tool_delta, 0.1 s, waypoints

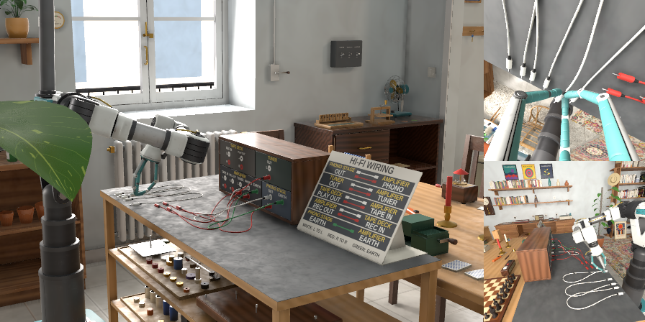R -418 659 2560, -35 93 -10, 44 7 -89, 4, tips 0 -12 198, 3 5 196, -6 5 198. Base. Camera 700, 0 20 98, 100 0 0

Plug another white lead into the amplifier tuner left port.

R536541442534507588517t500523492i482483489m519480488 B500500500
